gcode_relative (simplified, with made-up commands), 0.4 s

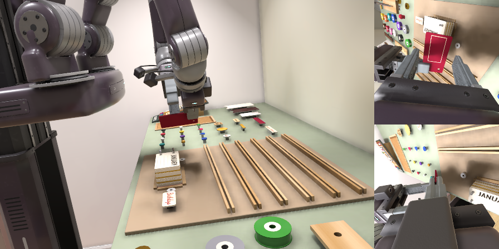R 333 -102 144, 2 70 -71, -1 -71 -70, 2. L 289 -59 153, -1 -70 -71, 2 71 -70, 70. Base. Camera 275 -832 292, 5 97 -23, 99 -9 -12

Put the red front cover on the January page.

T1 G91 G1 X-1.0 Y0.6 Z-0.5 A0.1 B0.1 C-0.1 S0.4
T2 G91 G1 X-0.1 Y-0.9 Z-0.7
